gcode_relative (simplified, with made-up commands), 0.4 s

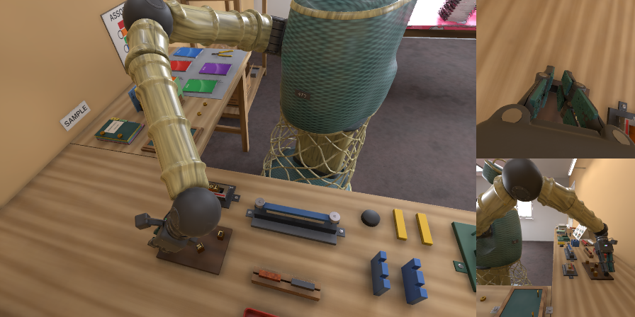R 854 -7 57, 24 -53 -82, -91 -41 0, 17. Camera 896 328 612, -48 -47 -74, -64 77 -8

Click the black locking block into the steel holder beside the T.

G91 G1 X0.4 Y0.0 Z21.4 A0.0 B0.0 C0.0 S10.9
